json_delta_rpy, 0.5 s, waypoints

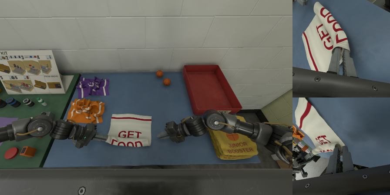R 331 -77 849, -2 73 -68, -42 -62 -66, 7. L 324 226 848, 2 -73 -68, -45 60 -66, 8. Base. Head 0 54. Camera 123 0 1510, 58 0 -81, 0 -100 0

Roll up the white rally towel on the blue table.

{"right": {"position": {"x": 0.2, "y": 0.8, "z": -0.5}, "rotation": {"roll": 0.0, "pitch": -1.7, "yaw": 2.0}, "grip": 0.08}, "left": {"position": {"x": -0.7, "y": -3.3, "z": -4.8}, "rotation": {"roll": -0.1, "pitch": 0.1, "yaw": 0.0}, "grip": 0.10}, "base": {"forward": -0.2, "left": 0.0, "turn_left": 0.0}, "head": {"pan": -0.1, "tilt": 0.0}}
